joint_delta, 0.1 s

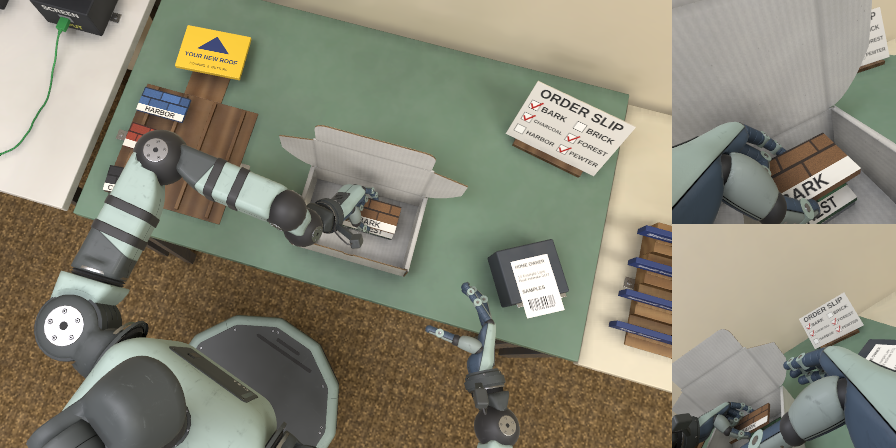R joints 141 113 43 125 25 -19 -18, 430 -262 213, 15 98 -12, 98 -16 -8, 81, tips 13 -10 103, 18 89 104, 3 90 105, -11 90 102. L joints 92 17 84 104 63 42 16, 531 -43 77, 15 -50 -85, -96 -30 0, 35, tips 12 -7 104, 12 -72 105, 5 -38 52, -8 -36 47. Torso joints 654. Base. Camera 258 -157 1190, 19 14 -97, 56 -83 -1

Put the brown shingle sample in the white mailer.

R500501500500500500499500 L457504472485434537449485t501482498i501518498m500500501r500500500 B500500500
